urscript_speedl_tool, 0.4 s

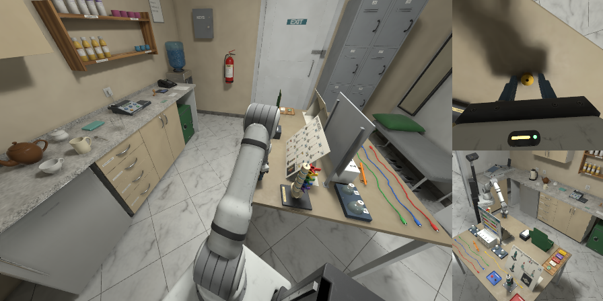R 202 722 632, 1 100 0, -32 0 95, 42. Base. Head -52 39. Camera 743, 0 63 77, 100 0 0

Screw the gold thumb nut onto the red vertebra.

speedl(in_tool([0.000, 0.000, 0.013, 0.00, 0.00, 0.00]), a=5)
rq_move(158)
set_base([0.000, 0.000, 0.000])
set_head([0.00, 0.00])
